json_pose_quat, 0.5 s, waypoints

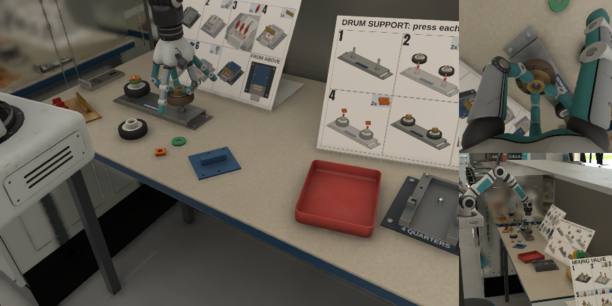R 609 66 934, 1 0 -100, 13 99 0, 25, tips 0 -19 131, 103 -34 137, 12 17 132, -13 17 132, -103 -34 137. Camera -155 -517 1402, 71 41 -58, 47 -88 -6
{"arm": {"position": [0.609, 0.066, 0.934], "rotation": [0.003, 0.065, 0.998, -0.001], "gripper": 0.025, "thumb": [0.000, -0.019, 0.131], "index": [0.103, -0.034, 0.137], "middle": [0.012, 0.017, 0.132], "ring": [-0.013, 0.017, 0.132], "little": [-0.103, -0.034, 0.137]}}

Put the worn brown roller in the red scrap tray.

{"arm": {"position": [0.604, 0.053, 0.999], "rotation": [0.005, 0.094, 0.996, 0.000], "gripper": 0.010, "thumb": [0.000, -0.005, 0.120], "index": [0.091, -0.030, 0.144], "middle": [0.004, 0.006, 0.122], "ring": [-0.003, 0.004, 0.121], "little": [-0.093, -0.030, 0.144]}}
